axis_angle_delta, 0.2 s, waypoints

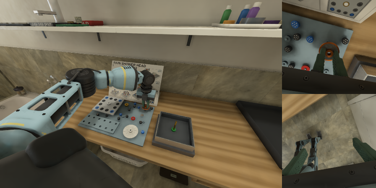R 315 -386 316, 0 0 -100, 0 -100 0, 110. L 599 281 64, 1 0 -100, 26 -96 0, 18. Base. Head 32 36. Camera 163 47 518, 69 43 -59, 53 -85 0

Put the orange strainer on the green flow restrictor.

right position: 0.0 0.0 0.0
left position: -1.1 -3.5 2.5; rotation: 0.25 0.95 -0.22 0.2; gripper: 1.4
